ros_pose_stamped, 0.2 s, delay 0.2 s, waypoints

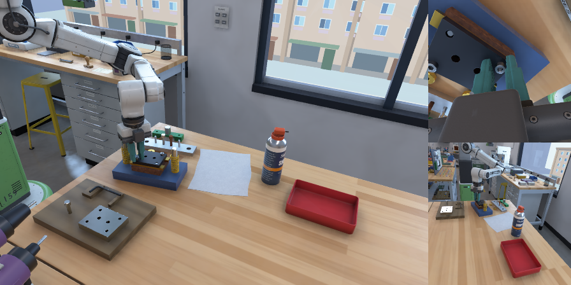R 734 14 89, 0 -1 -100, -55 -84 1, 18. Base. Camera 1285 -685 667, -31 80 -51, 92 39 4
pose: {position: {x: 0.7340, y: 0.0135, z: 0.0890}, orientation: {x: 0.958, y: -0.287, z: 0.000, w: 0.003}}
gripper: {position: 0.0184}
base: {forward: 0.0000, left: 0.0000, turn_left: 0.000}

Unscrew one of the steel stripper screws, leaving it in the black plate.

pose: {position: {x: 0.7340, y: 0.0129, z: 0.0893}, orientation: {x: 0.851, y: -0.525, z: -0.001, w: 0.003}}
base: {forward: 0.0002, left: 0.0001, turn_left: 0.000}
